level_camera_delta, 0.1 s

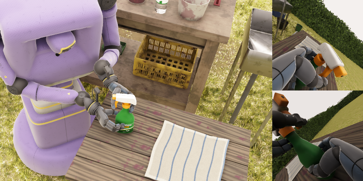R 33 1122 856, 98 19 2, 1 1 -100, 44, tips 17 12 106, 26 71 106, 7 71 106. L 29 1028 852, -3 26 -96, -97 -24 -3, 61, tips 16 -6 105, 26 -82 107, 7 -82 107. Camera 1184, 6 73 68, 100 -9 0

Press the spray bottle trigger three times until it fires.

R500500500500500500485t503530492i500479495m500488498 L500500500500500500486t500501500i500511500m500497500
